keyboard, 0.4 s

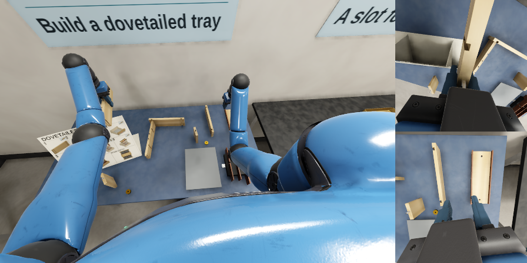R 187 588 562, -1 95 30, 97 -7 25, 42. L -479 518 502, 0 100 0, 95 0 30, 19. Base. Camera 855, 0 84 54, 100 0 0

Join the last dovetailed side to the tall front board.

L> x19 B 22 -43 2.7
